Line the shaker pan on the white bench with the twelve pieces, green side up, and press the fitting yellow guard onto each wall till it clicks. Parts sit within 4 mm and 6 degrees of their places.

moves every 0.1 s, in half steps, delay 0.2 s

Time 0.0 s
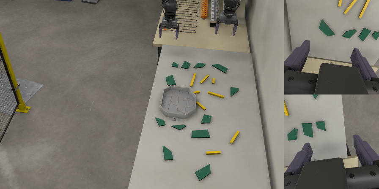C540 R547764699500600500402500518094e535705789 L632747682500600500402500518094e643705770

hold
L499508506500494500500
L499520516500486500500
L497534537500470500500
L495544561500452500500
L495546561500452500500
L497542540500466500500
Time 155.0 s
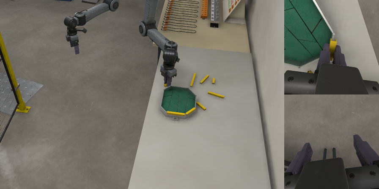C540 R385809731500600500454500589094e448750796 L544807631500600500437500577012e513754712

hold
L500514500
L500528500500498500500
L500530500
L500526500
L500522500
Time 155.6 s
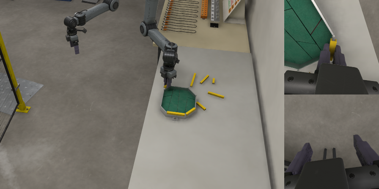C540 R385810731500600500454500589094e448750796 L544811631500600501436500577012e517754713

L500514500
L500510500
L499508498
hold
hold
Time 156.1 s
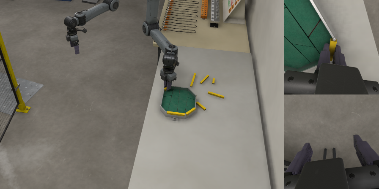C540 R385810731500600500454500589094e448750796 L544814631500600501436500577012e519754714

L499506498498500501517
L499504498
hold
L499502498
L499500498
L500494500
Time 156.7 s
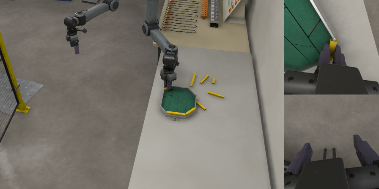C540 R385810731500600500454500589094e448750796 L544814631500600501436499577025e519755714

L500484500
L503474498500498500500
L519468486500484500500
L540470473500466500500
L567482453500444500500
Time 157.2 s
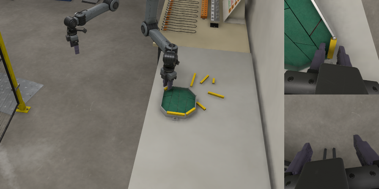C540 R385809731500600500454500589094e448750796 L545810630500600500434500575029e515754711

L587496439500424500500
L596498432500416500500
L601498431499414498500
L601498431499414498500
L599500432500416500500
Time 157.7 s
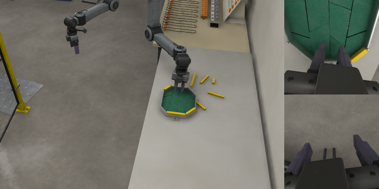C540 R385809731500600500454500589094e449750796 L564807617499600500404499528029e524755697

L593500434499420498500
L580498444499430498500
L553500464499452498500
L529500482499476498500
L511502495500490500500
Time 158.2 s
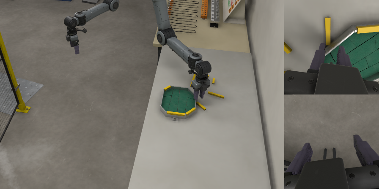C540 R385810731500600500454500589094e448750796 L591807598499600500414499449029e544747674

hold
hold
hold
hold
L500522500
L500544497500502497500
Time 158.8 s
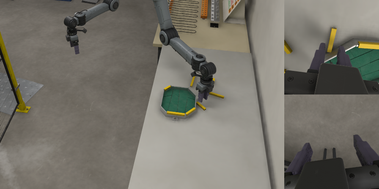C540 R385810731500600500454500589094e448750796 L593807597499600500418499443029e545746673

L500554497
L500552497500502500500
L500534497
L502516499498500501471
L500508500
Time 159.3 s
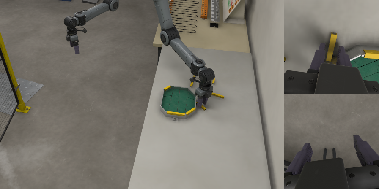C540 R385809731500600500454500589094e448750796 L593819596500600501417500444029e547744671

L498506501
hold
L500502500
hold
hold
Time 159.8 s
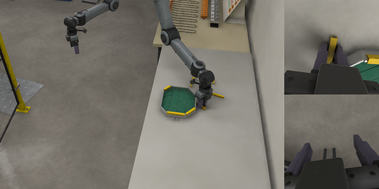C540 R385810731500600500454500589094e448750796 L593821596500600500417500444013e547744671

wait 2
L503498500
L506494498
L506490498
L502484499
L500470500
L500456500
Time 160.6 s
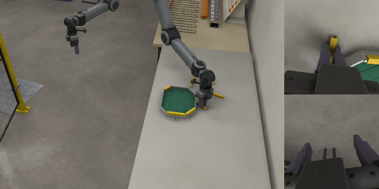C540 R385810731500600500454500589094e448750796 L594820596500600500417500444012e547744671

L500450500
L500454503
L494472512502502499500
L486490528502504499500
L472500557500506500500
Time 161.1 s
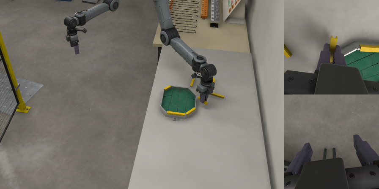C540 R385810731500600500454500589094e448750796 L594807596500600499417500444012e545746674

L462502580500508500500
L459504587501510502500
L463502579501510502500
L475500553500506500500
L486500528
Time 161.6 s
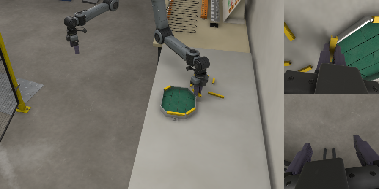C540 R385810731500600500454500589094e448750796 L585807615500600500413500451012e534753692

hold
hold
L500502500
hold
hold
